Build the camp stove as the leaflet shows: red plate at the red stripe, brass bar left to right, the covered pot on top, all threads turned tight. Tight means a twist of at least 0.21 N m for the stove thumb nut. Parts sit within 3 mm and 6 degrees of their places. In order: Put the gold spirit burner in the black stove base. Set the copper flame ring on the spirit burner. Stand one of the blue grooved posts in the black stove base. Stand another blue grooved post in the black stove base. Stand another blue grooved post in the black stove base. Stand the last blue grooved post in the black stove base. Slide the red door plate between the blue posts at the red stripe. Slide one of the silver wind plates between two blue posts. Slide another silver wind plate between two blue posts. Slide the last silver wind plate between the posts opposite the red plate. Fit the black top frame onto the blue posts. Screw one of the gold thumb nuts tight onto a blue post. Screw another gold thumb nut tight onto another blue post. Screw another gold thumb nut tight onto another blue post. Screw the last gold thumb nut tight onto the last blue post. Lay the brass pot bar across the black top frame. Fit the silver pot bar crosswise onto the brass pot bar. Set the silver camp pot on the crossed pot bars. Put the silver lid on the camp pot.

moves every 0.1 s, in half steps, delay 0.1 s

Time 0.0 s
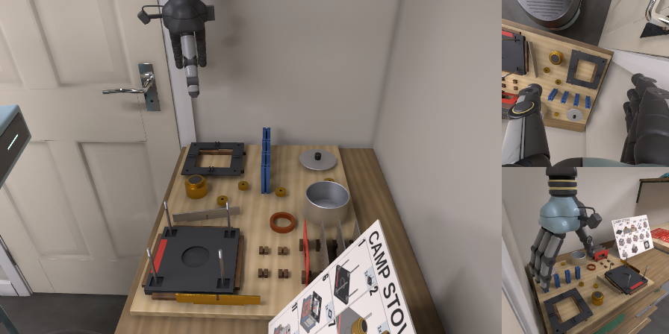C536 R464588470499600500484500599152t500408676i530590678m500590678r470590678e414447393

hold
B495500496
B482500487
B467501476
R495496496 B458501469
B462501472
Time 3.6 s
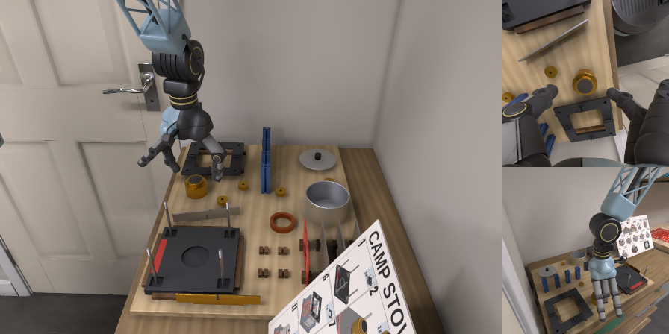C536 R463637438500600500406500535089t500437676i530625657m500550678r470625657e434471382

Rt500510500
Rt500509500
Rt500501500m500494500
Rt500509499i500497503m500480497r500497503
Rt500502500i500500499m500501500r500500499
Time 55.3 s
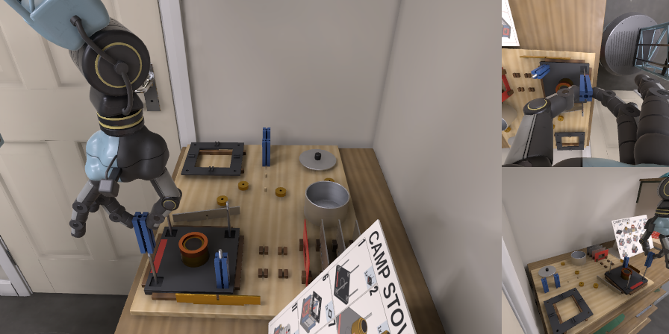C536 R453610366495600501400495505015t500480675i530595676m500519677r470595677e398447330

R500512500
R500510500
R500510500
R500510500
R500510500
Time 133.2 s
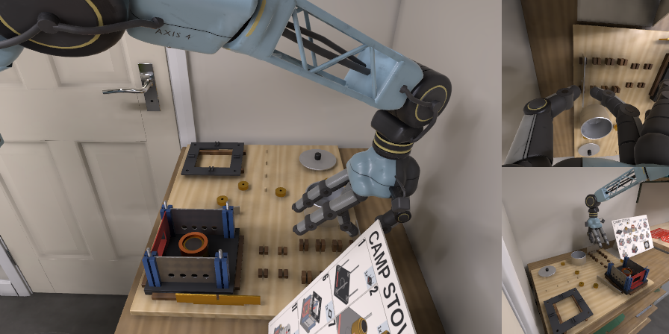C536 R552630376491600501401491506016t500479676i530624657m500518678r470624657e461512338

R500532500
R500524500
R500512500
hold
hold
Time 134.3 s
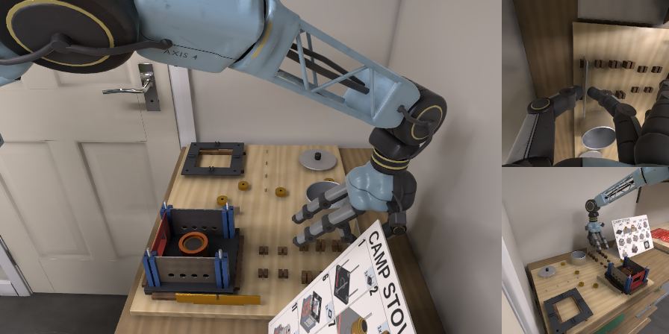C536 R552637376491600501401491506005t500484676i530624657m500513678r470624657e463516338

Rt500505500m500495500
Rt500501499m500498499
Rt500507497i500497503m500488494r500497503
Rt500513493i500493506m500477488r500494505
Rt500518491m500472484r500492506
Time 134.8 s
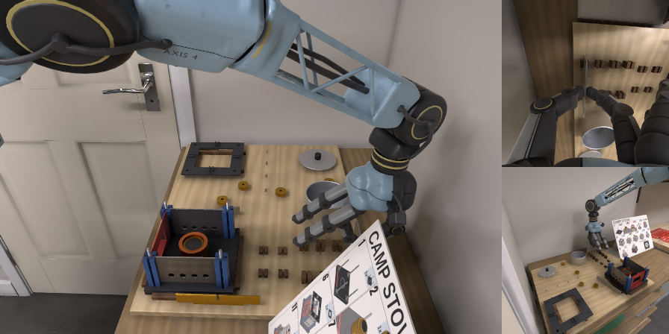C536 R552637376491600501401491506000t500488676i530623658m500509678r470623659e463516338

Ri500492506m500473485r500492506
Ri500492506r500492506
Ri500492506r500492505
Ri500492505r500492505
R500496500i500492505r500492505
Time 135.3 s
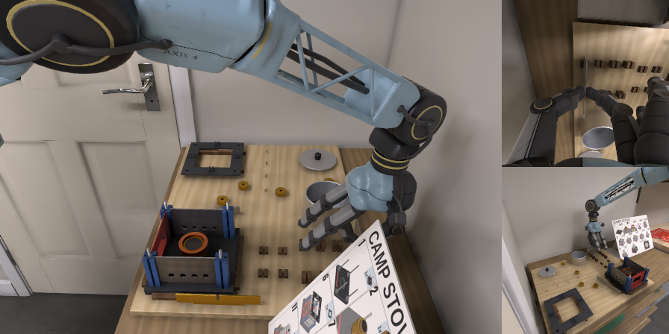C536 R552637376491600501401491506000t500488675i530611668m500508677r470610668e463516338

R500474500i500492505r500492505
R497450500i500492504r500492505
R480428500r500491504
R457426503
R430438503i500495502r500496502
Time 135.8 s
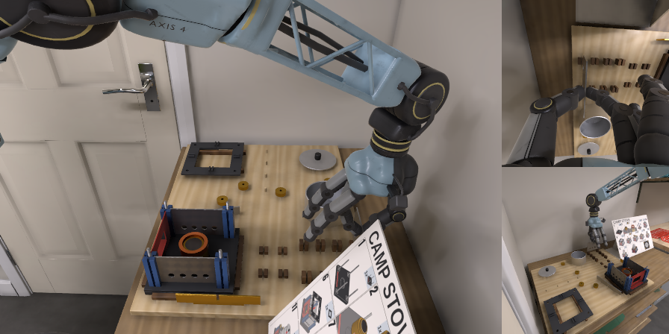C536 R550626376491600501401491506000t500488675i530599674m500508677r470597675e460510337

R410456503
R398466505
R396466506
R396468506
R398468505
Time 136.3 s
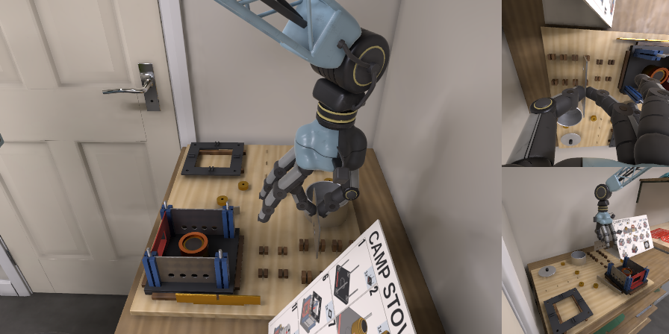C536 R526615378492600501400492506000t500488675i530595676m500508677r470595676e447487332

R396468506
R396466506
R396468506500498503500
R399472506
R404486505
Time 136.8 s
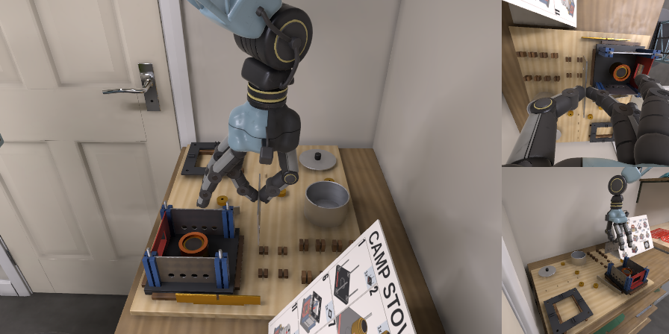C536 R500607379492600500400492505000t500488675i530595676m500508677r470595676e430469331

R416502506
R448524502
R481536502
R498530501
hold
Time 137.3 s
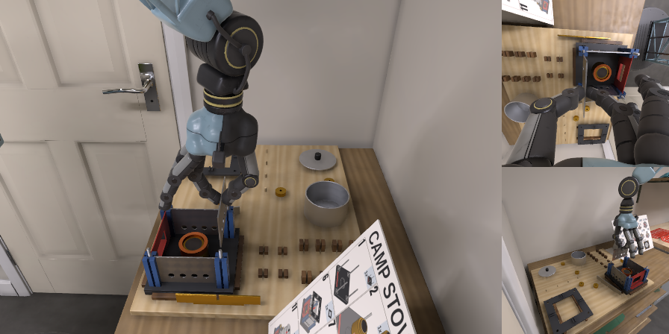C536 R486611381491600500401491505000t500489675i530595676m500508677r470595676e423462332

hold
hold
hold
hold
hold
hold
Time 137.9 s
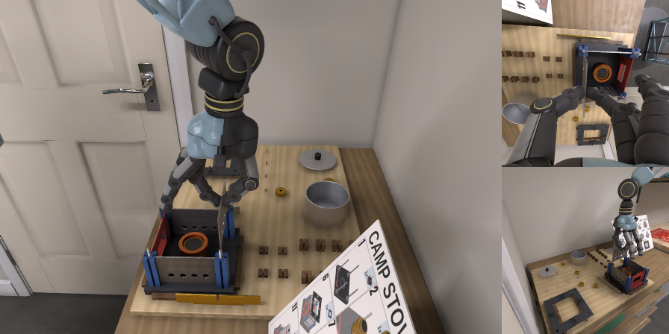C536 R486612381491600500401491505000t500489675i530595676m500508677r470595676e424463332

hold
R500500497
R499502496503500500500
R501506494
R500508497
R500508500
R498508501
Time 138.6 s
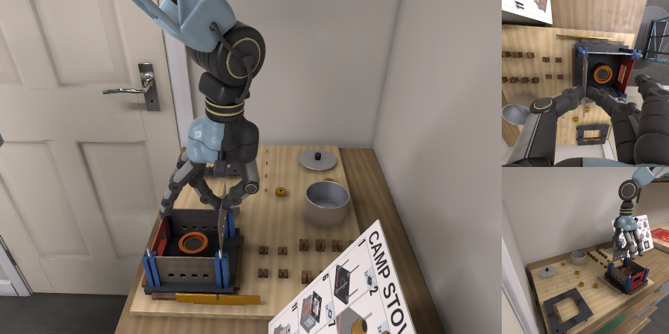C536 R486613380491600502401491505000t500489675i530595676m500508677r470595676e425464330

R500508500
R500510500
R500510500
R499510498
R500506500
